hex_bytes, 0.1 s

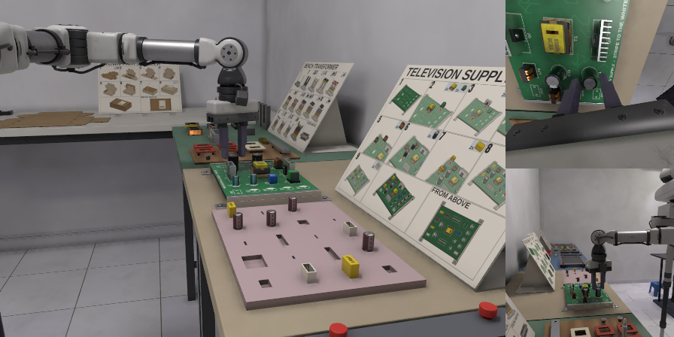R -45 212 965, 0 100 0, -87 0 -49, 32. Base. Camera 279, 0 25 97, 100 0 0

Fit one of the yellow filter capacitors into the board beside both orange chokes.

8BD85C7CC802801832C52800800800
